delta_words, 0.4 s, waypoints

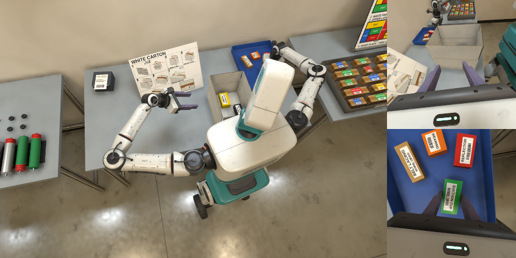R 518 1229 1020, 2 98 17, 99 0 -11, 55. L 3 1007 635, 73 58 36, 44 0 -90, 70. Base. Camera 1264, 1 91 42, 100 -1 0

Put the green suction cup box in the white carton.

R up 9 tipaway 0 close 17 B500500500
